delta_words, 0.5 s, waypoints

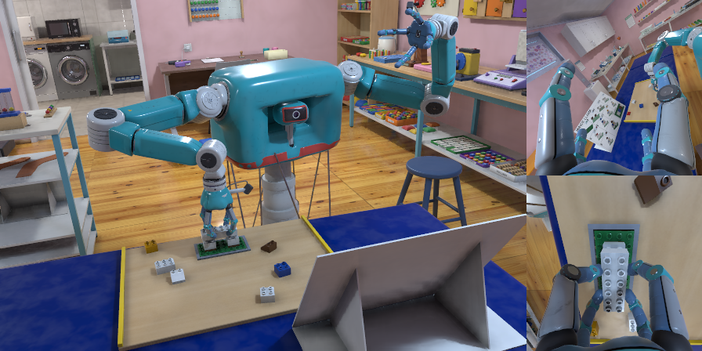R -151 587 1086, 0 100 1, -50 1 -87, 41, tips 0 -27 122, 28 0 122, 0 27 122, -28 0 122. L 378 140 1301, -74 7 -66, -66 -21 72, 126, tips 0 73 123, 73 0 123, 0 -73 123, -73 0 123. Base. Camera 658, -2 37 93, 100 6 0

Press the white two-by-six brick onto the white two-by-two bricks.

R right 2 down 11 away 1 tipaway 0 close 15t500515494i478498490m501479491r521498491 L right 0 B500500500
